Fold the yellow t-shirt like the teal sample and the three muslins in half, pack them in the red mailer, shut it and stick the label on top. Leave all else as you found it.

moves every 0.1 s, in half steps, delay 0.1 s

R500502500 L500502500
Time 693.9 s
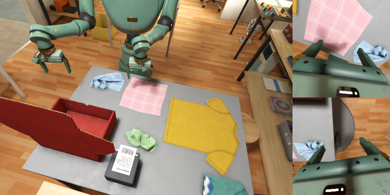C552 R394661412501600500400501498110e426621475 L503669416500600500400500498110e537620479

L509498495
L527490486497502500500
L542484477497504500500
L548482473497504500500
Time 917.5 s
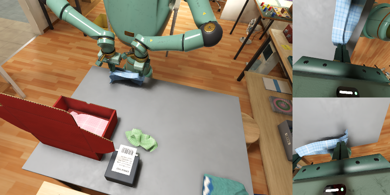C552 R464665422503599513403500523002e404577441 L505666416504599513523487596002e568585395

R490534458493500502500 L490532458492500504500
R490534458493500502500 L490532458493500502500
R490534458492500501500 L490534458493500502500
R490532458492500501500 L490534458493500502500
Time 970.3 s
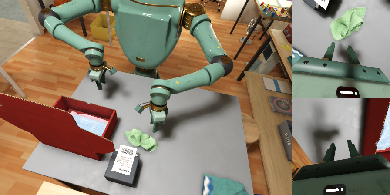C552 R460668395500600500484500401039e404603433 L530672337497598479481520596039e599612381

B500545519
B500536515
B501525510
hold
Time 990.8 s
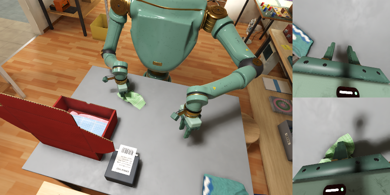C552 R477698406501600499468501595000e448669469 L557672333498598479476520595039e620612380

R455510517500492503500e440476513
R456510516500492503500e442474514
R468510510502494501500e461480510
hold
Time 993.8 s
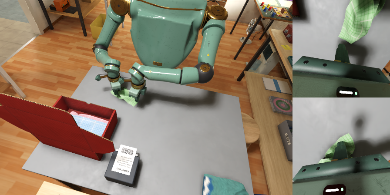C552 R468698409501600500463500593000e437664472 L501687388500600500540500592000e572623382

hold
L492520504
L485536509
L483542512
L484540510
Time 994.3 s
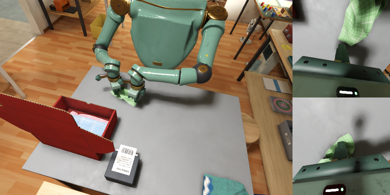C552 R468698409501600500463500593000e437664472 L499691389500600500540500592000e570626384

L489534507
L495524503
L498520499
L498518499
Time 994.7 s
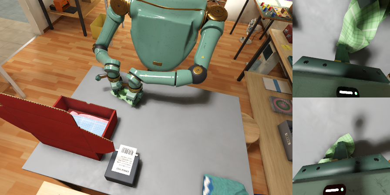C552 R468698409501600500463500593000e437664472 L498697391500600500540500592000e568630386

hold
L500506500
L510506498
L519506495
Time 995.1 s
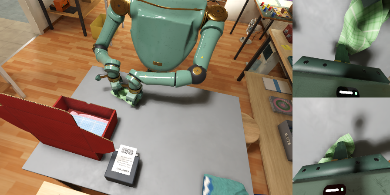C552 R468698409501600500463500593000e437664472 L498698390500600500540500592000e569630386

L525506492
L525506492
L525506492
L525506492
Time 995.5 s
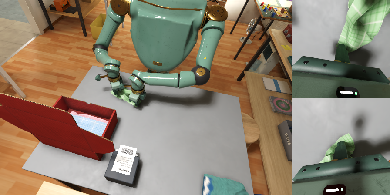C552 R468698409501600500463500593000e437664472 L502698389500600500540500592000e574630384

L525506492
L525506492
L525506492
L525506492
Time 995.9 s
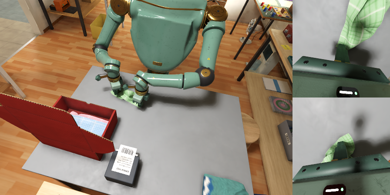C552 R468698409501600500463500593000e437664472 L507698388500600500539500592000e579630383

L526506490
L526506490
L526506490
L524506493
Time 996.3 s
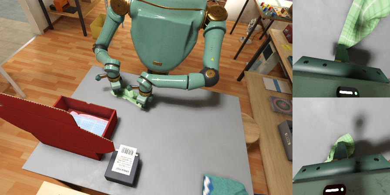C552 R469698409501600500463500593000e437664472 L512698386499600500540500592000e584630382

L517506496
hold
hold
hold
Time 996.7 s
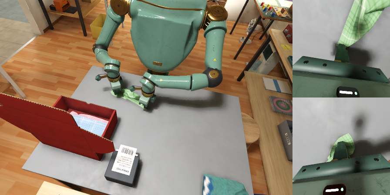C552 R469698409501600500463501593000e437664472 L515698386499600500540500592000e585630382

hold
L511506493
L520506488
L524506486
L523506488
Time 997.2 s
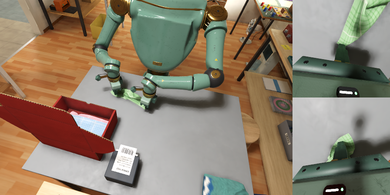C552 R469698409501600500463501593000e437664472 L517699384499600500540500592000e588629382

L523506488
L522504489
L523504488
L523504488
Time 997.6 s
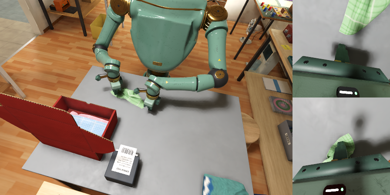C552 R469698409501600500463500593000e437664472 L522699382500600500539500592000e593629381

L522504489
L519504490
L511504493
L505504497
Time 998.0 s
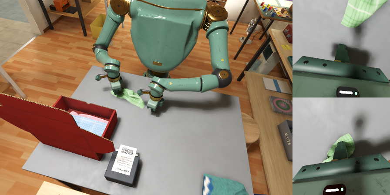C552 R468698409501600500463500593000e437664472 L526699380500600500539500592000e596629381

hold
hold
hold
R496498502500496503500 L499494502500496500510
R494488501500494503500e467480483 L496486505500492500515
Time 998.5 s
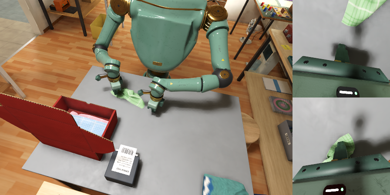C552 R468697409500600500462500593000e437664471 L526698380500600500538500592008e596628381

R494478501500494500500e458470479 L493480505500488500500
R494476501500492500510e458468479 L492480506500486500503
R493480499500480500507e461468481 L489484507500478500500
R490486500500470500500e461468484 L485492509500470500503
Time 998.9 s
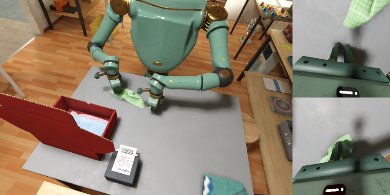C552 R467692409500600500454500589009e429658468 L524694381500600500527500596018e595626380

R487488500500466500500e462466487 L482494509500466500500
R487490500500464500508e465466489 L482494509500466500503
R487490503501464498500 L482492509500466500500
R487488503501464498504 L482494509502466501503
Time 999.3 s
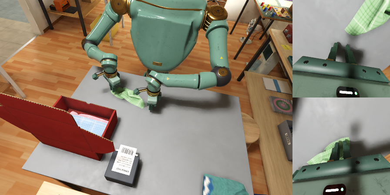C552 R464689409500600500432500574012e423653467 L520692383500600500502500600024e591624379

R489488501500466500500 L482494509502466501500
R489490501500466500504 L484494507500466500500
R487490500500464500500e491490498 L482494509500466500500
R487490500500464500504e490490497 L481494510500466500505
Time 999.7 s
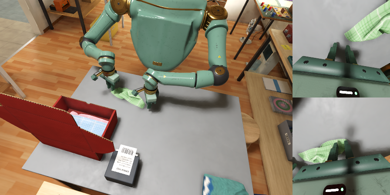C552 R461686409500600500415501553020e421651467 L517690384500600500476500597027e587622379

R489490501502464501500e482480493 L484494510500466500500
R489488501502466501504e476472491 L485494509500466500503
R487488503500466500500e480476496 L484492507500466500500
R487490503500464500504 L482494509500466500503
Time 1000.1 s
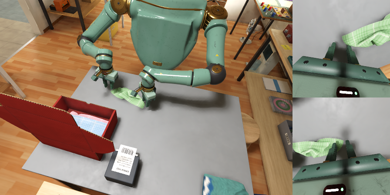C552 R459683410500600500404500529028e418648467 L513688386500600500452500587035e583620378

R487490500500464500500 L482494509500466500500
R487488500500466500504 L482494509502466501503
R489488501502466501500 L482492509500466503500
R487490503502464501504e481474495 L484494510499466502503
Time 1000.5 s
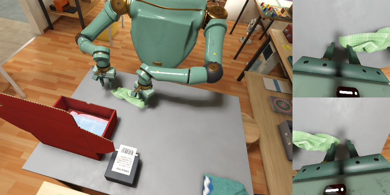C552 R456680410500600500400500502036e416646467 L509686388500600500430500572041e579618378

R487490503500464500500 L484494510500466500500
R489490501500468500500 L484494507500468500500e483490502
R494494501500480500500 L491496505500480500500
hold
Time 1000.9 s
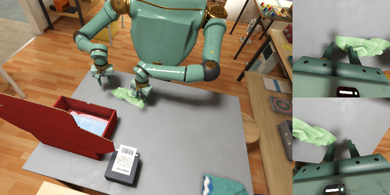C552 R454678410500600500402500480040e414643467 L506685390500600500417500555044e576617379

L500502500
R499504502
hold
hold
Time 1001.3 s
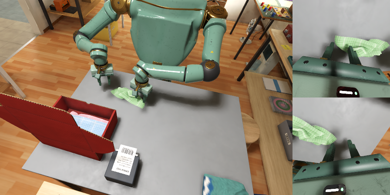C552 R454678410500600500402500480040e414643467 L506685390500600500417500555044e576617379

hold
L497516503500496500500
L495530503500490500500
L493534505500488500500
L492534504500490500500
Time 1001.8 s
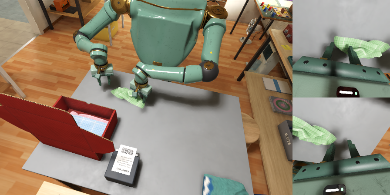C552 R454678410500600500402500480040e414643467 L505689390500600500414500551044e574620380

L493534505500490500500
L493534505500490500500
L495528503
L497522503499498502500
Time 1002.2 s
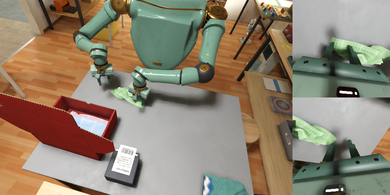C552 R454678410500600500402500480040e414643467 L504696391501600500411501545044e572624382

L499520502
L500518500
L500512500
hold
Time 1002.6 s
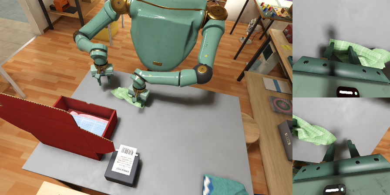C552 R454678410500600500402500480040e414643467 L503698391500600500410500545044e572625383

hold
L500508500500500500496
hold
hold
hold
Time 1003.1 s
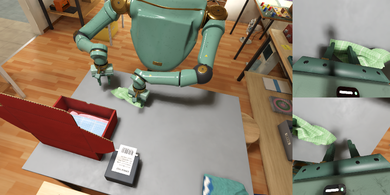C552 R454678410500600500402500480040e414643467 L503698391500600500410500545040e572625383

L502508501500500500495
hold
L502508501500500500496
hold
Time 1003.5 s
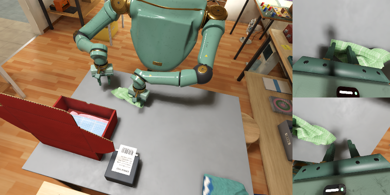C552 R454678410500600500402500480040e414643467 L503698391499600500410499544032e572625383

L502508501498500499496
hold
L503510500501500498495
hold
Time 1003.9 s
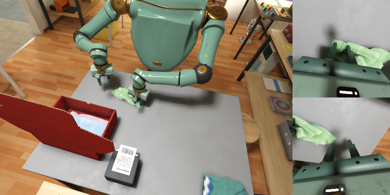C552 R454678410500600500402500480040e414643467 L503698391500600500410500544023e572625383

L503508500500500500496
hold
L503508500498500499496
hold
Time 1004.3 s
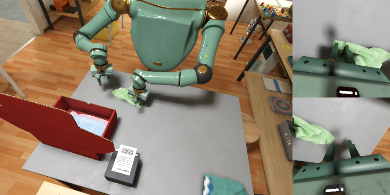C552 R454678410500600500402500480040e414643467 L503698391499600500410499544016e572625383

L503508500498502499495
hold
L503510500500500500500
L502510501500500500497
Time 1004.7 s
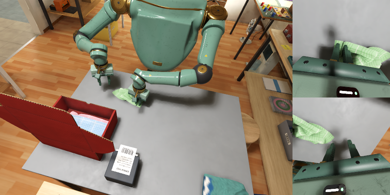C552 R454678410500600500402500480040e414643467 L503698391500600500410500545012e572625383

L503510500500500500497
hold
hold
L502510501498500499497
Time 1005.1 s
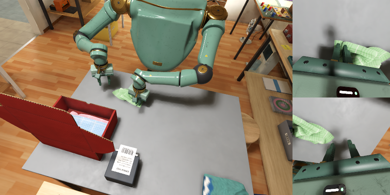C552 R454678410500600500402500480040e414643467 L503698391499600500410499544010e573625383

L502510501498500499497
hold
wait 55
L502498501
L500484503
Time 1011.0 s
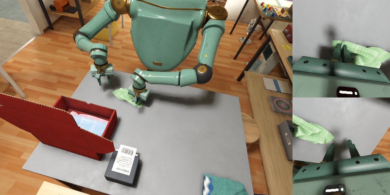C552 R454678410500600500402500480040e414643467 L503698391500600499410500544006e572625383

L500476503500500500495
L500470503
L496458505
L492448504497500500500
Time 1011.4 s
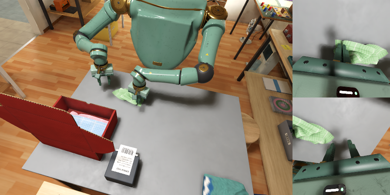C552 R454678410500600500402500480040e414643467 L503692392500600499410500544002e572620381

L492444506496500502500
L492442506496500502500
L492442506496500499500
L489444507496500499500
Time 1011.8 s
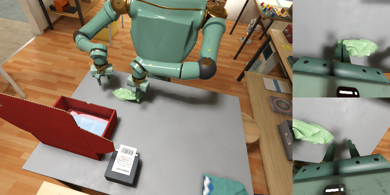C552 R454678410500600500402500480040e414643467 L501679393499600496410500544002e571611379

L489444507496500502500
L492442506496500502500
L492442506494500501500
L492448506e490458500
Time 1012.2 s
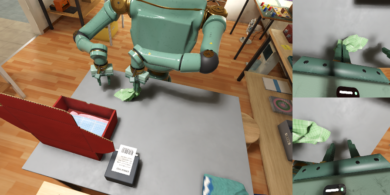C552 R454678410500600500402500480040e414643467 L499666394498600493410501544002e569601378

L496468505
L499490502
hold
hold
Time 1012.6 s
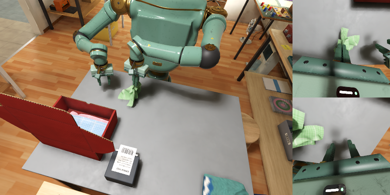C552 R454678410500600500402500480040e414643467 L498660395498600492410502544002e568598378

hold
R502502501
R502494501e481458492 L502494501e499470504
R500480500e469422490 L500480503e498440509
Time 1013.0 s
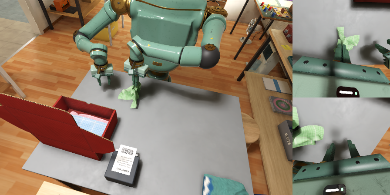C552 R454678410500600500402500480040e413640467 L498660395498600492410502544002e568597378

R499464502e472408493 L500466503499500502500e499424514
R500454503e478406495 L500456503e500420516
R500448500e482406493 L500446500e500416516
R500448500e487416494 L501446498e500420516
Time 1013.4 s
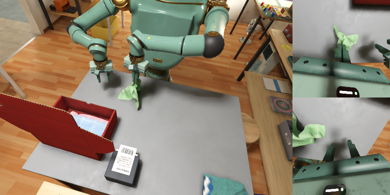C552 R454669410500600500402500480040e408621465 L498651395498600491410502544002e567580382

R500454500e491430498 L500454500e501432514
R502464501e497442500 L502464501e500444513
R500462500e497442500 L502462501e500444513
R500462500e497444500 L502464501e500448513
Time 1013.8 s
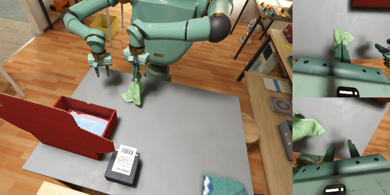C552 R454659410500600500402500480040e407608465 L498641395498600491410502544002e568568384

R502464501e499446502 L500466500e498450512
R500462500e497442500 L500462500e500446513
R500462500e497442500 L500460500e501444511
R502464501e497444500 L500462500e500448510
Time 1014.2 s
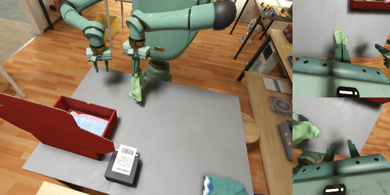C552 R454650410500600500402500480040e407597465 L498632395497600491410502544002e568557387

R502466501e498444499 L502466501e500450510
R500474500e500448500 L502474501e498454509
R500484500e500460500 L500486500e496466507
Re498478499 Le497482503
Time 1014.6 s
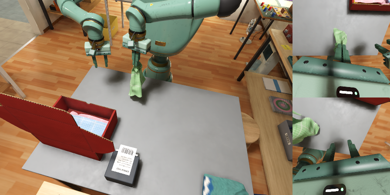C552 R454643410500600500402500480040e407587465 L498625395498600491410502544002e567549389

R500502500
hold
hold
hold
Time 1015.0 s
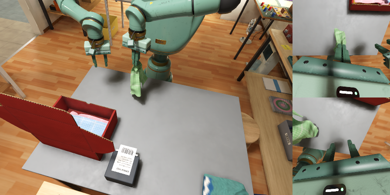C552 R454643410500600500402500480040e407587465 L498626395497600491410502544002e567549388

hold
hold
hold
hold
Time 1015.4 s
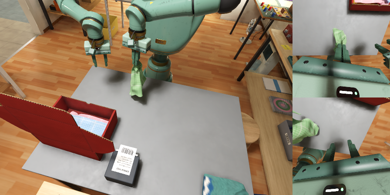C552 R454643410500600500402500480040e407587465 L498625395497600491410502544002e567549389

hold
hold
hold
hold
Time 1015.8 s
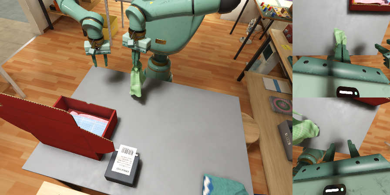C552 R454643410500600500402500480040e407587465 L498625395497600491410502544002e567549389

hold
hold
hold
hold
